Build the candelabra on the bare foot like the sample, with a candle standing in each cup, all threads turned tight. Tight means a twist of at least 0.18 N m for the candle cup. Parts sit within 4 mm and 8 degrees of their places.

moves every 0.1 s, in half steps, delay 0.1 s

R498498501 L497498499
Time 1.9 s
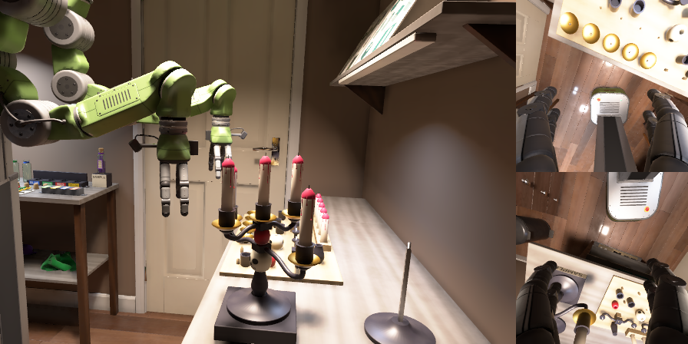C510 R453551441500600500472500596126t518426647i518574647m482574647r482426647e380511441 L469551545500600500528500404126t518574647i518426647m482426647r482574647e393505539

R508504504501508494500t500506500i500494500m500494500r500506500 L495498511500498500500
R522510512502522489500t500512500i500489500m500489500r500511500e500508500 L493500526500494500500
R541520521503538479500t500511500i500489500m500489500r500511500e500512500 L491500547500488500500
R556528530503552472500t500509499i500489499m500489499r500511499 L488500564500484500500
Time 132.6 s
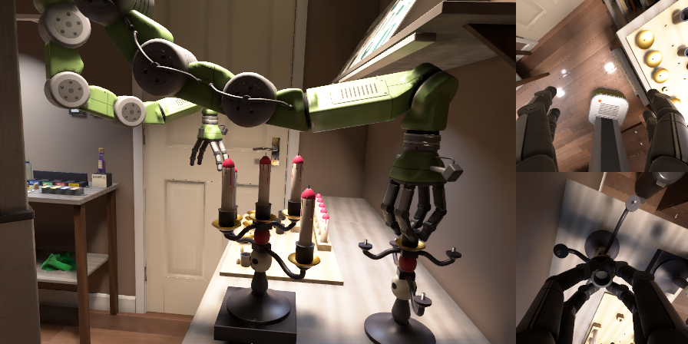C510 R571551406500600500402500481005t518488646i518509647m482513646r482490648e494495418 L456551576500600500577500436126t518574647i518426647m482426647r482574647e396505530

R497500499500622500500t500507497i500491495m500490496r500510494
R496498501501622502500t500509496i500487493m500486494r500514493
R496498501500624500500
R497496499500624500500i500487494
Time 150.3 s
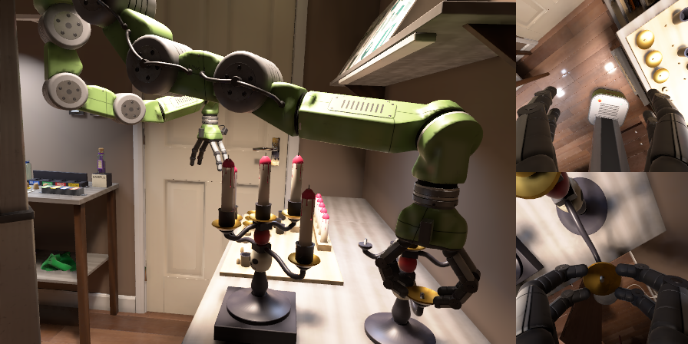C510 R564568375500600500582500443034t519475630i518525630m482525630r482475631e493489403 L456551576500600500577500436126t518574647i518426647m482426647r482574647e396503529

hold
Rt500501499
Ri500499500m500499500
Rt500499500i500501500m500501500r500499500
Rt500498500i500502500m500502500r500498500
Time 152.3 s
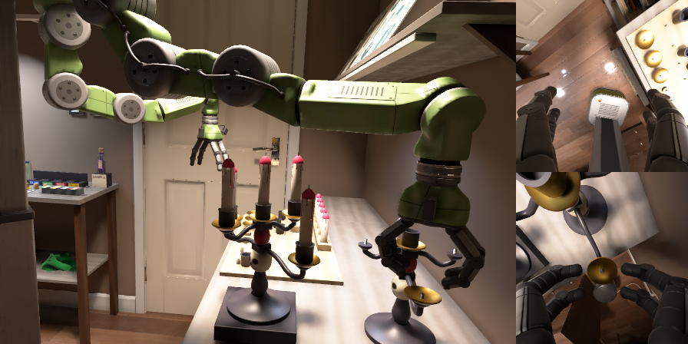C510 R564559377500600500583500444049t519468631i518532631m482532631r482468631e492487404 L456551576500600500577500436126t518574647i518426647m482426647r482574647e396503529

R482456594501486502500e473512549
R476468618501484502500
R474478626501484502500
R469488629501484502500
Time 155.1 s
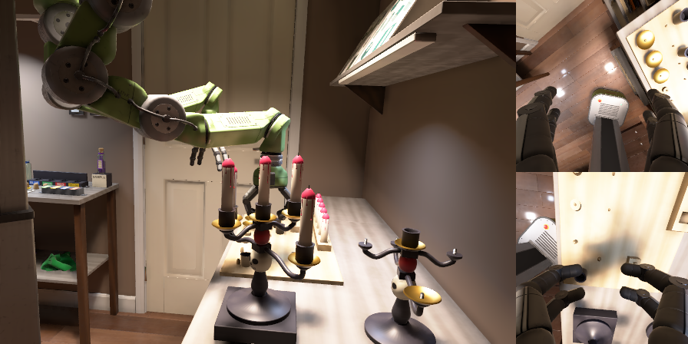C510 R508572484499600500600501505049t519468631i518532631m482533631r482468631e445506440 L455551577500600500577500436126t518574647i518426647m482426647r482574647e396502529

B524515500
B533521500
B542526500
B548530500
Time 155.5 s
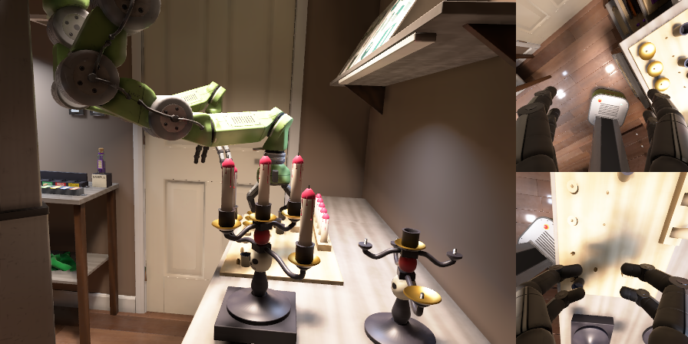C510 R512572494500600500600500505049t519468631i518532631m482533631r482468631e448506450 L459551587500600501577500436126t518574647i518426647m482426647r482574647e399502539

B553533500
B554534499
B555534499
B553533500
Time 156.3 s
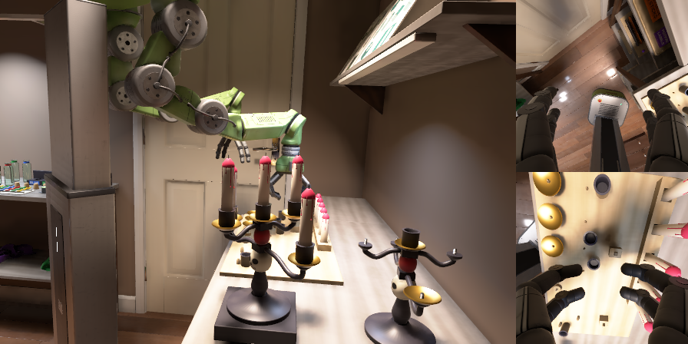C510 R526572540499600500600501505049t519468631i518532631m482533631r482468631e462506496 L474551633500600500577500436126t518574647i518426647m482426647r482574647e413502585

B520513500
B509506500
hold
hold
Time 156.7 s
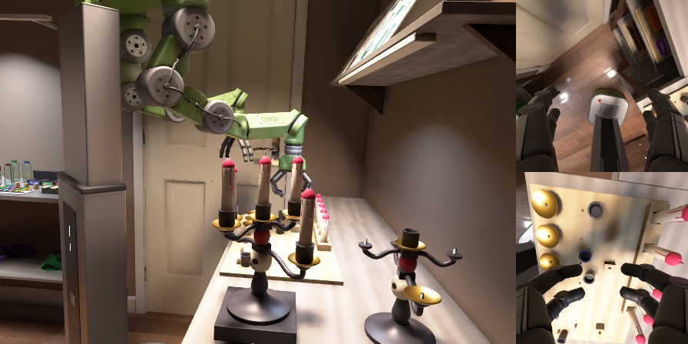C510 R529572550499600499600501505049t519468631i518532631m482533631r482468631e465506506 L477552643500600500577500436126t518574647i518426647m482426647r482574647e416502595

hold
hold
hold
hold
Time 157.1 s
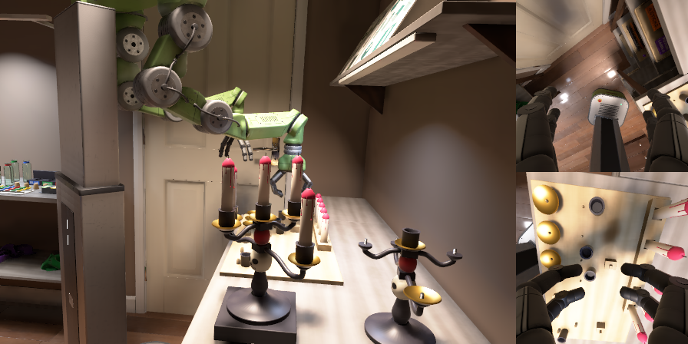C510 R529572548499600500600501505049t519468631i518532631m482533631r482468631e466506506 L476551641500600500577500436126t518574647i518426647m482426647r482574647e417502595

hold
hold
hold
hold
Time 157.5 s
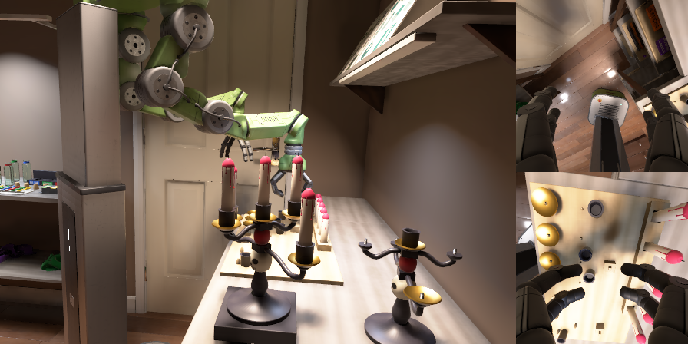C510 R529572550499600500600501505049t519468631i518532631m482533631r482468631e466506506 L476551642500600500577500436126t518574647i518426647m482426647r482574647e417502595

R481508508500506500500e493490500 Le501490502
R460520520500514500500e483494497
R437530528500522500500e470502491
R422538531500528500500
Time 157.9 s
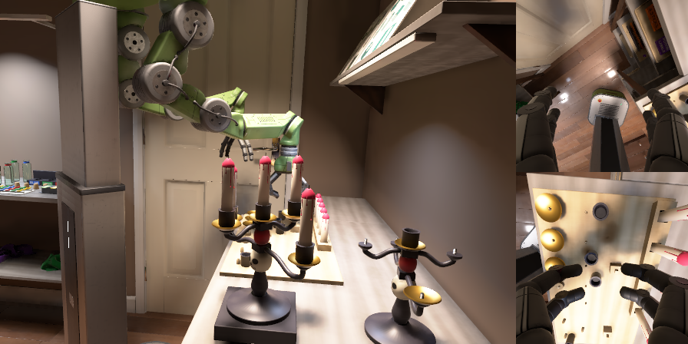C510 R526574551499600500600501500049t519468631i518532631m482533631r482468631e464505506 L477551642500600500577500436126t518574647i518426647m482426647r482574647e417501595

R410538531502530499500
R408540531502530499500
R417536524502528499500
R431530520501524502500
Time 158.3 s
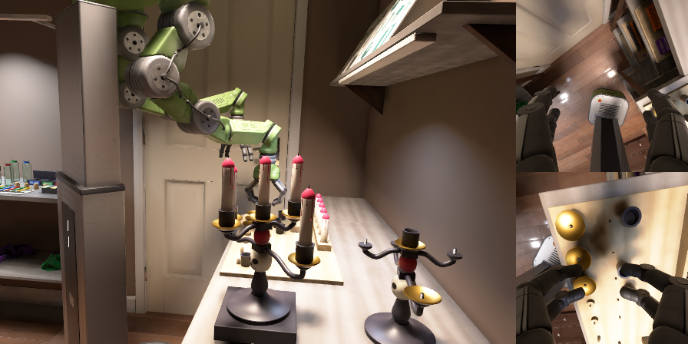C510 R507583558501600500597499478049t519468631i518532631m482533631r482468631e456506502 L476551642500600500577500436126t518574647i518426647m482426647r482574647e416501595

R448522513501518502500
R463516510501512502500
R479508505
hold
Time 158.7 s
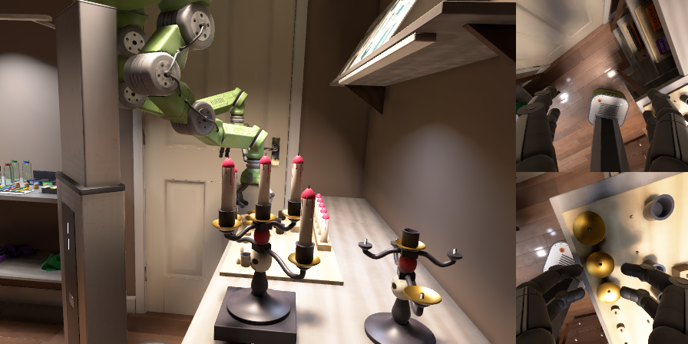C510 R497588561500600500594500466049t519468631i518532631m482533631r482468631e453507500 L476551642500600500577500436126t518574647i518426647m482426647r482574647e417501595

hold
hold
hold
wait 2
R502500499
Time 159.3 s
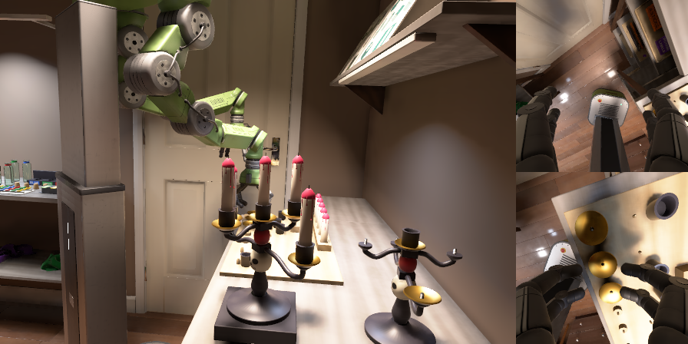C510 R497588561500600500594500466049t519468631i518532631m482533631r482468631e453507500 L476551642500600500577500436126t518574647i518426647m482426647r482574647e416501595

hold
hold
hold
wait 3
R500522500e506496508 Le500490500
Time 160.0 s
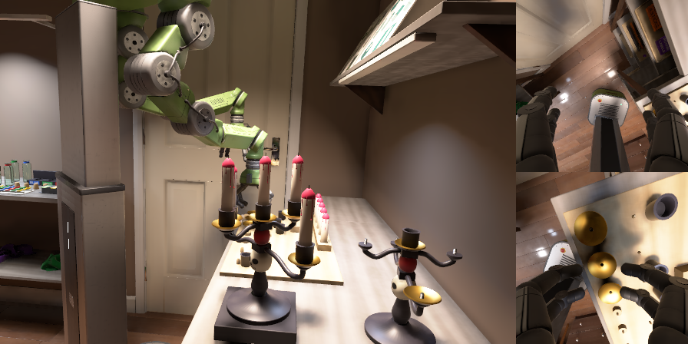C510 R497588561500600500594500466049t519468631i518532631m482533631r482468631e453507500 L476551642500600500577500436126t518574647i518426647m482426647r482574647e416501595

R502544503t500503499i500497499m500497499r500503499
R501552504t500505499i500495499m500495499r500505499
R501546502t500504500r500505500
R500526500501500497500t500504500i500495500m500495500r500505500
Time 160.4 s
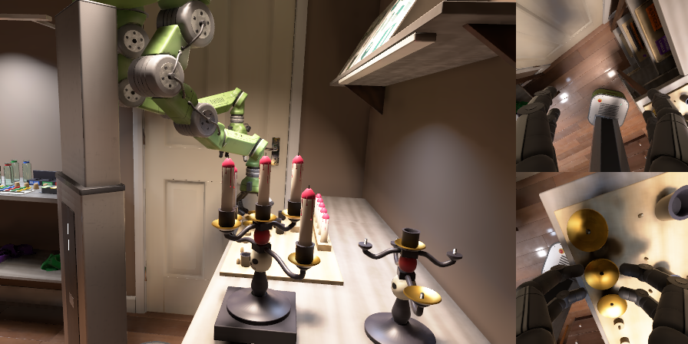C510 R497595562499600500594500466044t519470630i518530631m482530631r482470630e455508503 L476551642500600500577500436126t518574647i518426647m482426647r482574647e416500595

Rt500504500i500495500m500495500r500505500
Rt500502499i500498499m500498499r500502499
Rt500502499i500497498m500497498r500504498
R499500498t500501500i500499499m500499499r500502499
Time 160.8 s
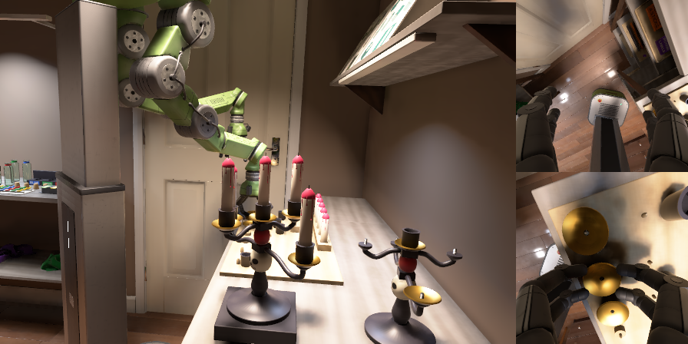C510 R497598562501600500594499466036t519474630i518526631m482526630r482474630e455509503 L476551642500600500577500436126t518574647i518426647m482426647r482574647e416500595

hold
hold
Rr500501500
Ri500499500m500499500
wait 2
R507480500500506500500
R518460502500514500500t500500499
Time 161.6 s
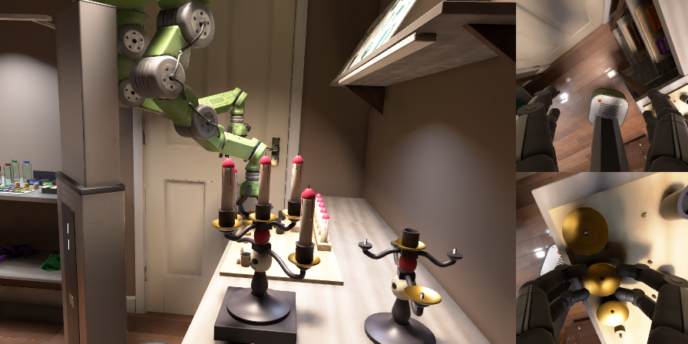C510 R497598562501600500594499466035t519474630i518526630m482526630r482474630e455509503 L476551642500600500577500436126t518574647i518426647m482426647r482574647e416500595

R542446501500524500500t500503499i500497500m500498500r500503500
R562444492500530500500
R580444468500528500500
R590448440500520500500i500498499m500497499
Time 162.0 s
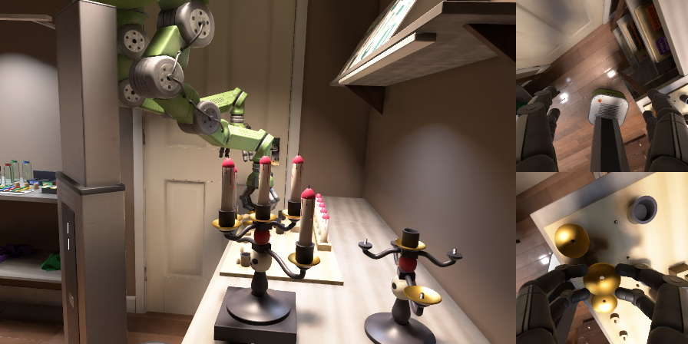C510 R505589562500600500588500453033t519475630i518525630m482525630r482475630e457506505 L476551642500600500577500436126t518574647i518426647m482426647r482574647e416500595

R591454417500512500500r500502499
R584458407500510500500i500497499r500503499
R576454401497510499500m500496499
R566448398497514499500
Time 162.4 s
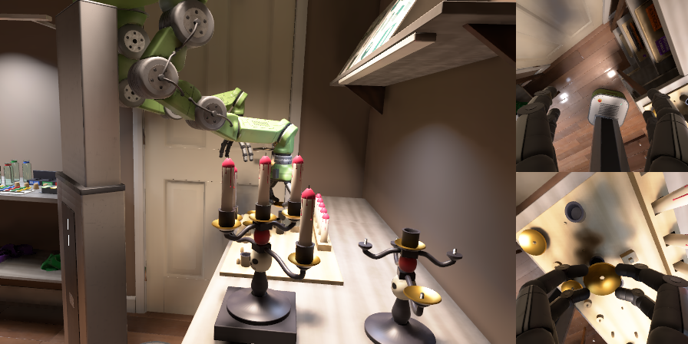C510 R523580548500600501582501443033t519475630i518525630m482525630r482475630e461503503 L476551642500600500577500436126t518574647i518426647m482426647r482574647e416500595

R555442395499518498500
R546438392499520498500
R537432391497524499500
R532430389497526499500
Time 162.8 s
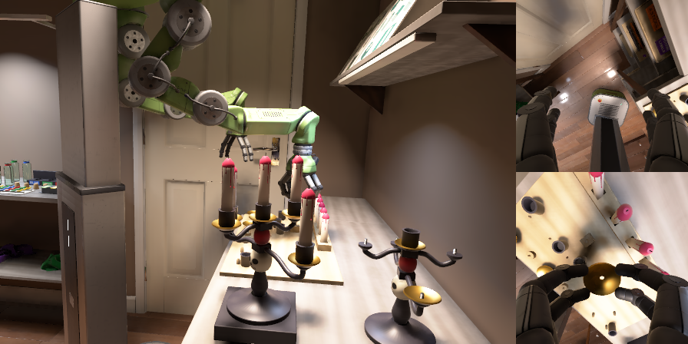C510 R536568526500600501575501434033t519475630i518525630m482525630r482475630e463499500 L477551642500600500577500436126t518574647i518426647m482426647r482574647e416500595

R524436385497524499500
R518448380498522501500
R513460376498520501500
R512468371497518499500
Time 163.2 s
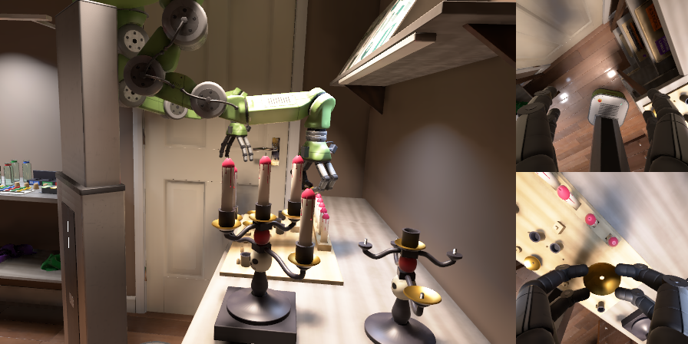C510 R541557506500600501564500423033t519475630i518525630m482525630r482475630e465495496 L476551642500600500577500436126t518574647i518426647m482426647r482574647e416500595

R508476369497514499500
R507484367498512501500
R504490367498510501500
R504494367499510498500
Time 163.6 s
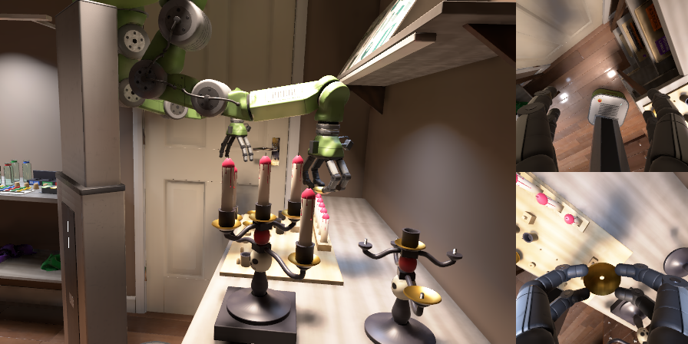C510 R544551480500600501554501416033t519475630i518524630m482525630r482475630e468493491 L477551642500600500577500436126t518574647i518426647m482426647r482574647e416500595

R502498366499508498500
R502500366497508499500
R500502367497508499500
R500504367497506499500
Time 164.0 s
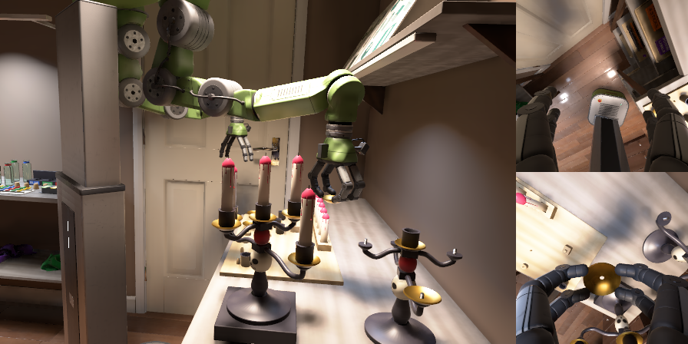C510 R545550453500600501549501413033t519475630i518524630m482525630r482475630e475493482 L477551642500600500577500436126t518574647i518426647m482426647r482574647e416500595

R500506367497506499500
R499506370497504499500
R499506385497504499500
R498504405499504498500
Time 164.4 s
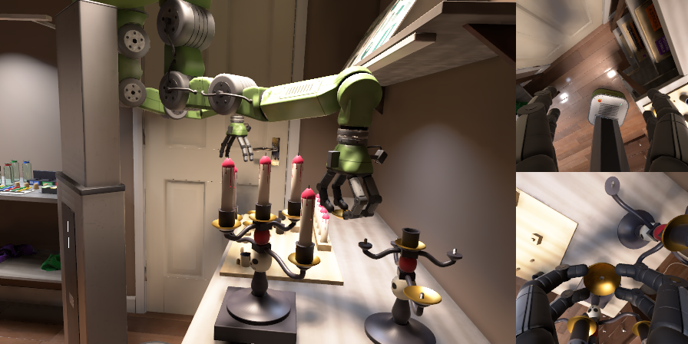C510 R545552423499600501544501410033t519475630i518524630m482525630r482475630e484491468 L477551642500600500577500436126t518574647i518426647m482426647r482574647e416500595

R497504432
R499502455
R498500479497500499500
Rt500501500i500498499m500497498
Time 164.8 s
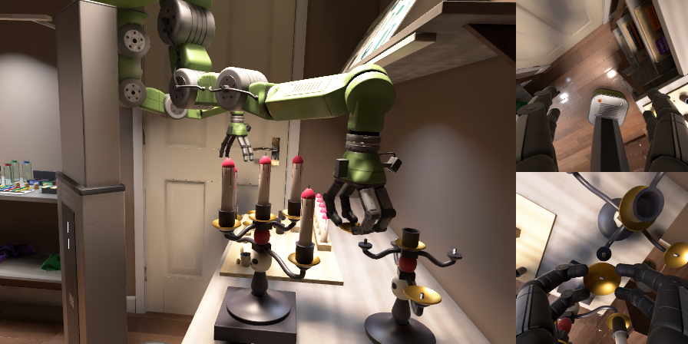C510 R545553407499600501542502409033t519475630i518524630m482525630r482475630e488489458 L477551642500600500577500436126t518574647i518426647m482426647r482574647e416500595

hold
hold
hold
hold
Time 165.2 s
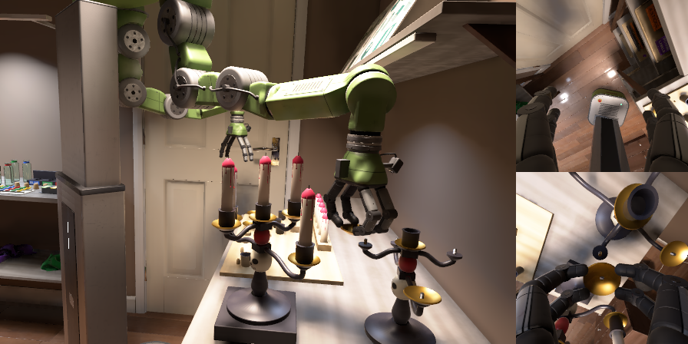C510 R545553406499600500542501409033t519475631i518524630m482525630r482475630e488489458 L477551642500600500577500436126t518574647i518426647m482426647r482574647e416500595

hold
R497498502
hold
hold
hold
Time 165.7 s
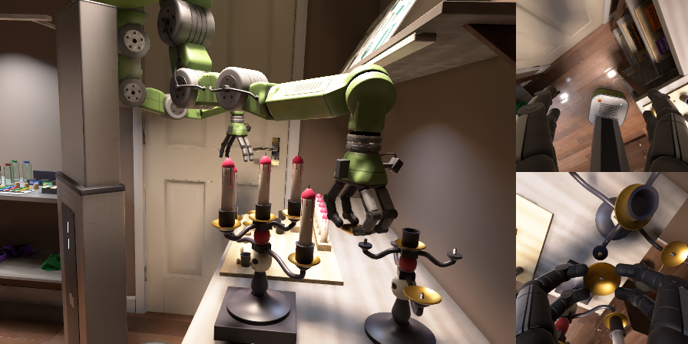C510 R545553406499600500542500409033t519475631i518524630m482525630r482475630e488489458 L477551642500600500577500436126t518574647i518426647m482426647r482574647e416500595

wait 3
R507500507
R518504512
R524506515499500498500
R524506515
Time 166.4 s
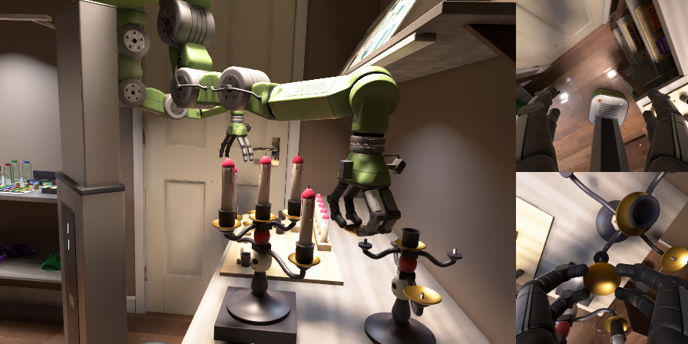C510 R548554408499600500542500409033t519475631i518524630m482525630r482475630e490489458 L476551642500600500577500436126t518574647i518426647m482426647r482574647e416500595

R518504512
R509502506
R502506503
R498510501
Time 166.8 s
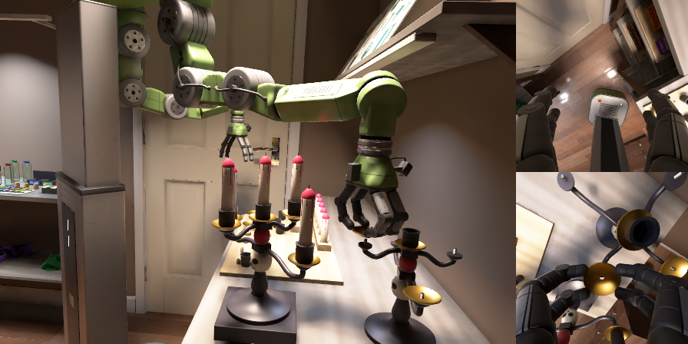C510 R552555410500600500542500409033t519475631i518524630m482525630r482475630e492488459 L477551642500600500577500436126t518574647i518426647m482426647r482574647e416500595

R496512501
R496514501
R498514501
R498512501
